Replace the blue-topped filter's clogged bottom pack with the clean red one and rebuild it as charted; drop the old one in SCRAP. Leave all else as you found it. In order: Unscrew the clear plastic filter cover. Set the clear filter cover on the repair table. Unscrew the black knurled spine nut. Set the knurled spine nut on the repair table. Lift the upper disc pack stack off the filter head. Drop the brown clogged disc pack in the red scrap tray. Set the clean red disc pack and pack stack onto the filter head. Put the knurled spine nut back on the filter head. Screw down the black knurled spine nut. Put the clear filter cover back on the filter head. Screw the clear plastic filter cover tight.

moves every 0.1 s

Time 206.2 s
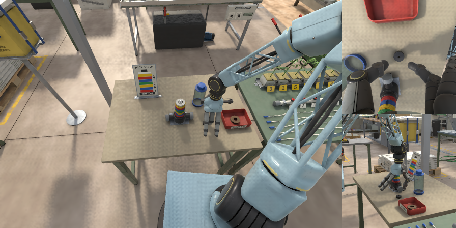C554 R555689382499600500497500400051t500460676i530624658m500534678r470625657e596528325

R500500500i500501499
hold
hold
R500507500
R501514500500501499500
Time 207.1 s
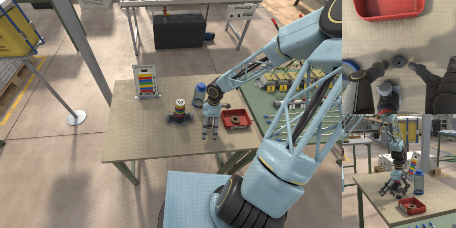C554 R556700382500600499496499400050t500462676i530625657m500535678r470625657e594533334

R500509499
R500506500
R500503500
R500501500
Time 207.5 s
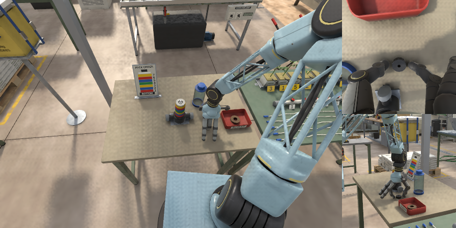C554 R556703382500600500496500400050t500462676i530625657m500535678r470625657e594535336

R500501500
hold
hold
R500501500500499500500t500503500m500497500
Rt500506500m500494500
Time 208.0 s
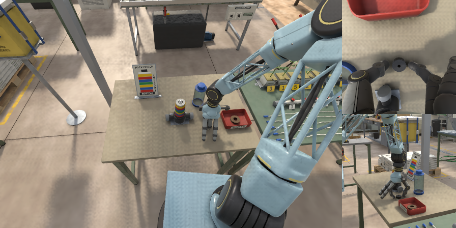C554 R556703382500600500497500400048t500463675i530625657m500535678r470625657e593534336

Rt500509500m500491500
Rt500511500m500489500
Rt500511500m500489500
Rt500504500m500498500
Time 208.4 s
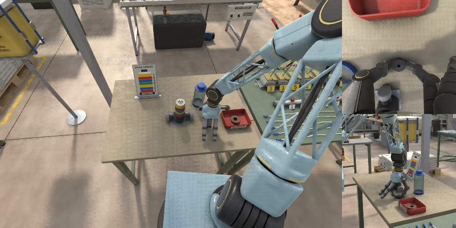C554 R556703382500600501497501400032t500471676i530625657m500526678r470625657e593534336

Rt500503499i500498502m500493498r500497502
Rt500508497i500494505m500486495r500493506
Rt500512496i500493506m500480493r500493506
R500500499i500493506r500492506
